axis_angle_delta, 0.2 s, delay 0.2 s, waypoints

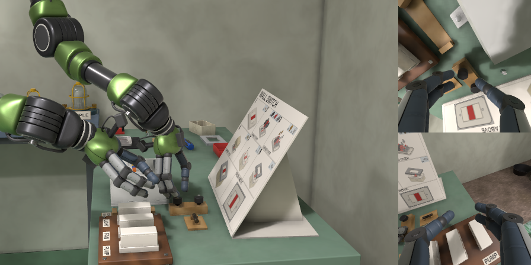R 600 -220 143, 82 0 -57, 0 -100 0, 37, tips 0 -28 145, 12 27 146, -12 26 146. L 609 -5 60, 23 -8 -97, 31 95 0, 38, tips 0 28 146, 12 -27 146, -12 -27 146. Base. Camera 887 -1170 468, -19 96 -22, 98 20 2

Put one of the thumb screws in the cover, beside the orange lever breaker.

right position: 0.0 0.1 0.0; rotation: -0.47 0.88 0.05 0.5; gripper: 3.7; thumb: 0.0 0.0 0.0; index: 0.0 0.0 0.0; middle: 0.0 0.0 0.0
left position: 0.0 0.0 -2.0; gripper: 3.8; thumb: 0.0 0.0 0.0; index: 0.0 0.0 0.0; middle: 0.0 0.0 0.0
base: 0.0 -0.1 0.0
